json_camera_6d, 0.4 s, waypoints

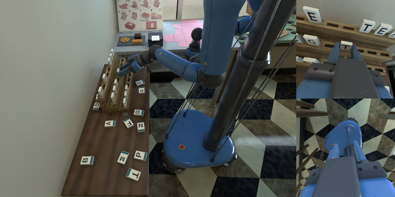R 294 -238 1135, -2 66 75, 81 -44 40, 44. L -150 -151 899, -84 36 41, 2 -73 68, 37. Base. Camera 1489, -5 -68 -73
{"right": {"position": [0.294, -0.238, 1.135], "rotation": [-0.593, -0.608, 0.528, 0.805, -0.435, 0.403], "gripper": 0.044}, "left": {"position": [-0.150, -0.151, 0.899], "rotation": [-0.541, -0.578, -0.611, 0.015, -0.733, 0.680], "gripper": 0.037}, "base": [0.000, 0.000, 0.000]}

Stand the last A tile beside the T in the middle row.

{"right": {"position": [0.294, -0.238, 1.135], "rotation": [-0.593, -0.608, 0.528, 0.805, -0.435, 0.403], "gripper": 0.044}, "left": {"position": [-0.153, -0.171, 0.836], "rotation": [-0.621, -0.534, -0.574, -0.092, -0.677, 0.730], "gripper": 0.044}, "base": [0.000, 0.000, 0.000]}
